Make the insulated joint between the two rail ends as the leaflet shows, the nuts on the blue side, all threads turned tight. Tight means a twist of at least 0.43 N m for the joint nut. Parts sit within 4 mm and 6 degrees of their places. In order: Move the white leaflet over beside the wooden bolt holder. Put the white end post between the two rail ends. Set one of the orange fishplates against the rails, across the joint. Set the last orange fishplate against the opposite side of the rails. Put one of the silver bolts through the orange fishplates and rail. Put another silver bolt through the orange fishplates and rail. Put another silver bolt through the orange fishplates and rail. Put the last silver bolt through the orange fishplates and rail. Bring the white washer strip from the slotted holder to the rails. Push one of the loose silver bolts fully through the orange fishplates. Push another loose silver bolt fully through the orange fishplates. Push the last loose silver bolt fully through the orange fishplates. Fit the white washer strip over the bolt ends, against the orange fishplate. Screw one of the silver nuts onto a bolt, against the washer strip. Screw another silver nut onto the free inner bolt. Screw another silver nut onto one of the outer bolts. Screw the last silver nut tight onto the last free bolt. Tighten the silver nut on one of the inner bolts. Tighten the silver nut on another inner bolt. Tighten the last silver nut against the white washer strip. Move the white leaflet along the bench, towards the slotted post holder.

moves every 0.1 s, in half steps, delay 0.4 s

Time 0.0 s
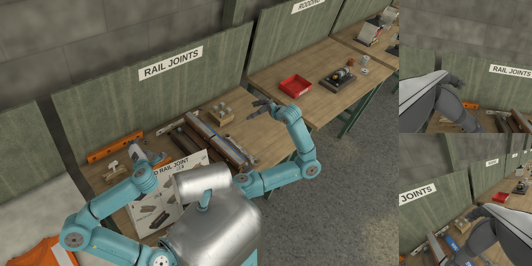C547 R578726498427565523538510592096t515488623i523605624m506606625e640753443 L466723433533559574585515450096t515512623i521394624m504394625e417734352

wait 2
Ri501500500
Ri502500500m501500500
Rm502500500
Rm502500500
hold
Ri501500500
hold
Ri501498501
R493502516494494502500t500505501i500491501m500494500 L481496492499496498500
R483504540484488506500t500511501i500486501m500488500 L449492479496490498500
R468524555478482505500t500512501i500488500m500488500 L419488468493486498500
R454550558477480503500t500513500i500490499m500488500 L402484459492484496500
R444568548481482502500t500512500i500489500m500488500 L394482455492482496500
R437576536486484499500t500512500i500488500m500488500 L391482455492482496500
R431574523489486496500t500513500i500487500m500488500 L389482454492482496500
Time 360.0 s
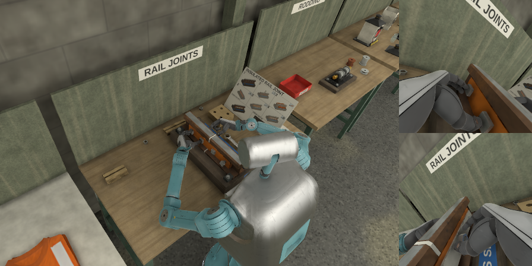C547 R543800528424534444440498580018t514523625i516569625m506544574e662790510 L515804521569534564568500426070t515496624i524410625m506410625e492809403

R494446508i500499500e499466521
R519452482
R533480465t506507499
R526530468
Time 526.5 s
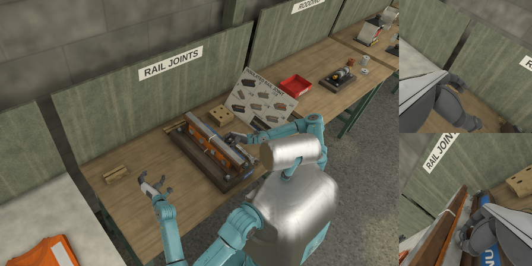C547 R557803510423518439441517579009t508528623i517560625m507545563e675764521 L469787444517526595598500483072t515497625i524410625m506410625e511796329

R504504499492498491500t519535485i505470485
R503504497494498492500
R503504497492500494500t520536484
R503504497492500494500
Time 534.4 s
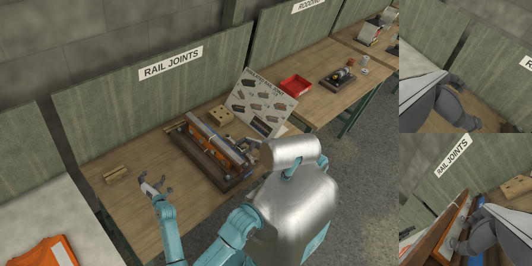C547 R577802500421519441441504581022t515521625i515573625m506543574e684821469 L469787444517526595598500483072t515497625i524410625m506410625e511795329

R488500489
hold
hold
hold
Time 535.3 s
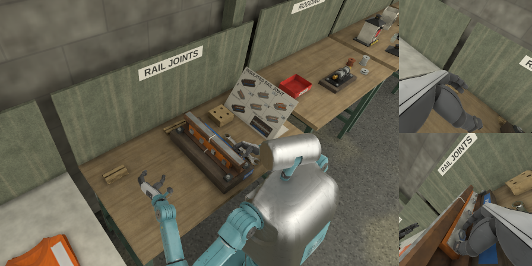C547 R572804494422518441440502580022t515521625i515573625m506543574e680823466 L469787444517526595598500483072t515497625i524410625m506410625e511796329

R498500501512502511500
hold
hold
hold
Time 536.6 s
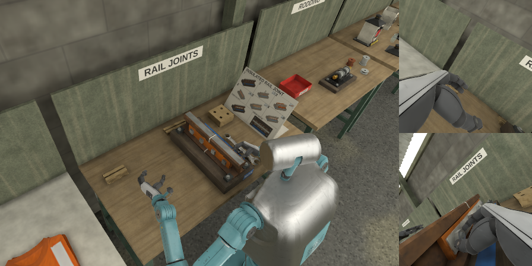C547 R572804494419517444441479578014t515527625i515568626m506543574e681823462 L469787444517526595598500483072t515497625i524410625m506410625e511796329

Rt504535486i506468484
Rt505537484i507466482m500500497
Rm500500497
R500500500m500500497
Rm500500497
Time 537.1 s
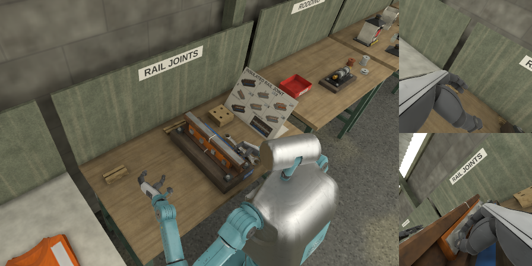C547 R572804494419517444441479578009t515528624i515562626m506544573e681823463 L469787444517526595598500483072t515497625i524410625m506410625e511796329

Rm500500497
hold
Rm500500497
hold
Rm500500497
hold
R500500500497500500500
R500500500488500492500m500501499
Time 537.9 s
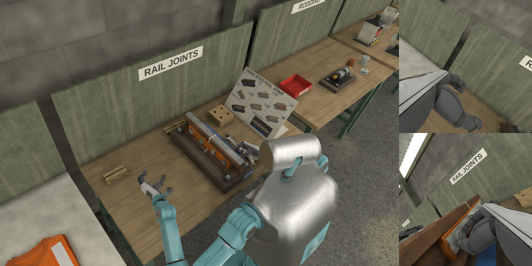C547 R572804494419517444441479578009t514529624i515561625m506544566e681824462 L469787444517526595598500483072t515497625i524410625m506410625e511796329

R500500500479500481500
R500500500475500479500
R498502501475500479500
R498502501477500478500
R501502502478500479500t511536484i506467483
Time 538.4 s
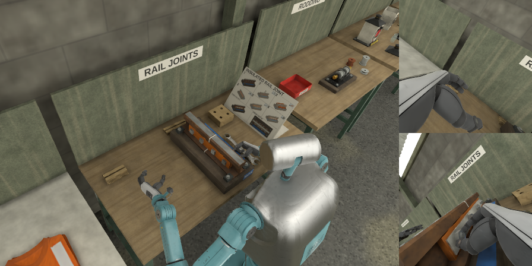C547 R572803494420517443441486579009t513529624i516561625m506544563e681823463 L469787444517526595598500483072t515497625i524410625m506410625e511796329

R501504502479500481500
R501504502482500484500t515536484
R503504500484500487500
R503504500487500487500
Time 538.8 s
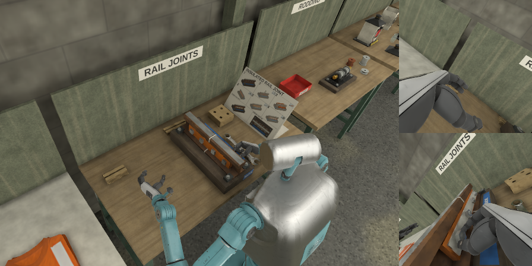C547 R571803494422518440440509580009t508529624i516561625m506545563e681822468 L469787444517526595598500483072t515497625i524410625m506410625e511795329

Rt518537484i505468484
hold
hold
R502504499491498492500t520537483
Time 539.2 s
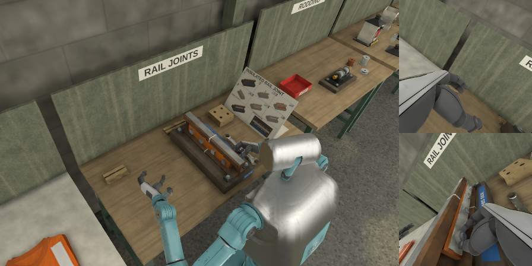C547 R571803494423518438443524578009t507529624i517560625m506545563e680822471 L469787444517526595598500483072t515497625i524410625m506410625e511796329

R503504500484498487500
R503504500487498487500
Rt521538482i505469484
hold
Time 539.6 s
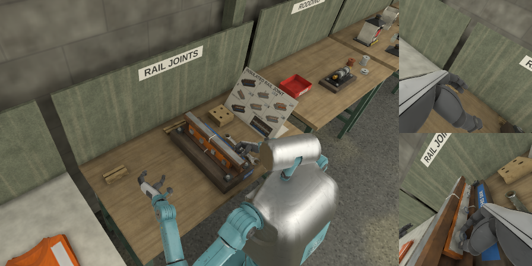C547 R571803494424518438443526578009t507529624i517560625m506545563e679822472 L469787444517526595598500483072t515497625i524410625m506410625e511796329

Rt522538482
R500500500500500500500
hold
Rt523539482i505469485
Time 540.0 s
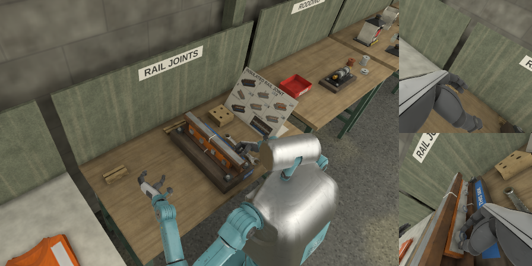C547 R571803494425519437445534576009t507529624i517561625m506545563e678821475 L469787444517526595598500483072t515497625i524410625m506410625e511796329

hold
Rt519534486i504473488
Rt510515497i501488496
Rt500499500i501500500
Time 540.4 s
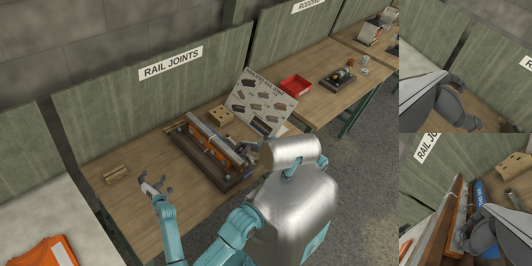C547 R571803494424519437445533577009t508528624i517560625m506545563e678822474 L469787444517526595598500483072t515497625i524410625m506410625e511796329

Rt500499500i500501500
Rt501499500i500502500
Rt501498500i499502500
Rt502496500i500504500m500500501
Rt506492500i499510500m500499505
Rt507494500i499512499m500500506
Rt506498500i499506500m500500506
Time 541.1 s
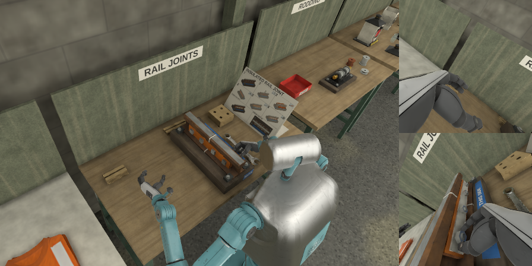C547 R571803494425519437445534576013t506526624i517563626m506545563e678821475 L469787444517526595598500483072t515497625i524410625m506410625e511795329

Ri499501500m500500506
Rt502502500m500499505
Rt502502500
Rm500500502
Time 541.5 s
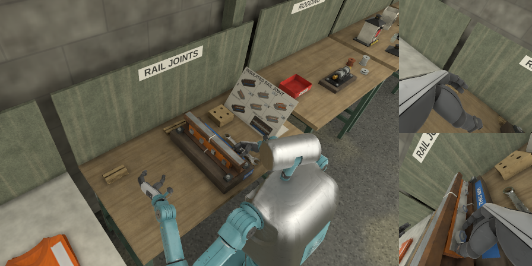C547 R571803494425519437445534576024t512519624i516573625m506544568e678821475 L469787444517526595598500483072t515497625i524410625m506410625e511796329

Rt502501501
R500500500
R508498506499498498500
R519496513t502500500
R522496518499500498500t500500499
R521496516
